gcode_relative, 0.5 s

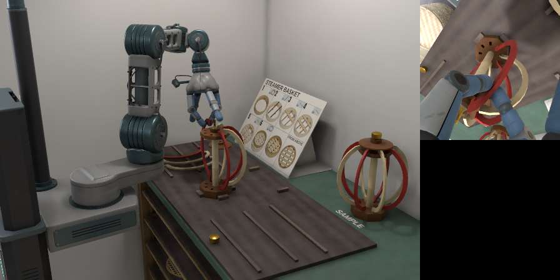R 462 67 239, -8 -27 -96, 99 -11 -6, 3, tips 0 -9 158, 115 0 145, 0 13 157, -119 0 143. Base. Camera -287 -1317 753, 45 82 -35, 87 -49 -2

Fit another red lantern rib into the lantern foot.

G91 G1 X2.5 Y-2.7 Z0.9 A0.0 B0.0 C0.0 S0.0
